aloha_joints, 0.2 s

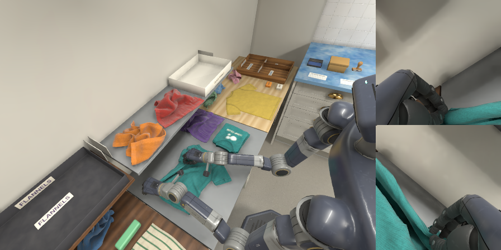R joints -27 28 0 67 -31 -35 35, 650 27 44, 47 7 -88, 87 13 47, 0, tips 17 44 122, 22 57 126, 4 53 124, -12 50 122, -27 53 109. L joints 25 38 -32 65 4 -39 18, 717 268 75, 40 4 -91, -91 -11 -41, 0, tips 13 -47 122, 21 -51 124, 4 -55 125, -12 -49 122, -27 -51 109. Torso joints 582. Base. Camera 250 497 978, 43 -56 -71, -84 -54 -8
[0.430, 0.672, -0.566, 1.135, 0.066, -0.678, 0.318, 0.00, 0.013, -0.047, 0.122, 0.021, -0.051, 0.124, 0.004, -0.055, 0.125, -0.012, -0.049, 0.122, -0.027, -0.051, 0.109, -0.479, 0.491, 0.000, 1.166, -0.549, -0.614, 0.608, 0.00, 0.017, 0.044, 0.122, 0.022, 0.057, 0.126, 0.004, 0.053, 0.124, -0.012, 0.050, 0.122, -0.027, 0.053, 0.109, 0.582, 0.000, 0.000, 0.000]

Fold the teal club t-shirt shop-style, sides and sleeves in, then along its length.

[0.484, 0.642, -0.587, 1.239, 0.135, -0.706, 0.231, 0.00, 0.017, -0.057, 0.118, 0.020, -0.045, 0.122, 0.004, -0.050, 0.123, -0.012, -0.049, 0.122, -0.027, -0.051, 0.109, -0.479, 0.494, -0.002, 1.177, -0.541, -0.626, 0.599, 0.00, 0.017, 0.056, 0.117, 0.021, 0.046, 0.121, 0.004, 0.052, 0.123, -0.012, 0.050, 0.122, -0.027, 0.053, 0.109, 0.582, 0.000, 0.000, 0.000]
